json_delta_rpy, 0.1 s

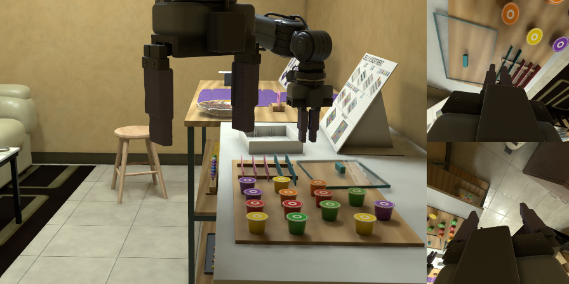R 578 -214 279, 0 0 -100, 0 -100 0, 94. L 201 355 117, 0 0 -100, -47 -88 0, 14. Base. Camera 1000 -517 389, -78 58 -24, 60 80 1

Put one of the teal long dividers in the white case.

{"left": {"position": {"x": -18.2, "y": 7.0, "z": -7.5}, "rotation": {"roll": -0.1, "pitch": 0.0, "yaw": -2.3}}}
